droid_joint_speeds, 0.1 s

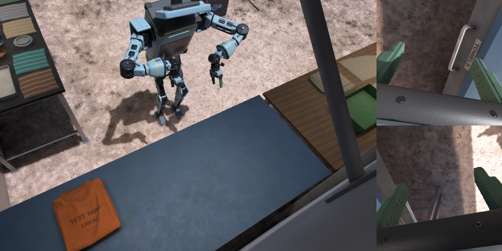R joints 112 45 -97 127 75 -83 -6, 415 -169 933, 17 0 -98, -98 0 -17, 90. L joints 109 43 -109 122 48 -72 1, 480 171 875, 46 0 -89, 89 0 46, 90. Torso joints 442. Base. Camera 1493 -809 2323, -45 33 -83, 51 86 6

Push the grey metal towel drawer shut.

[0.00, 0.00, 0.00, 0.00, 0.00, 0.00, -0.01, 0.19, 0.35, 0.24, 0.21, 0.06, 1.09, -0.20, -0.56, 0.18, 0.000, 0.000, 0.000, 0.00]
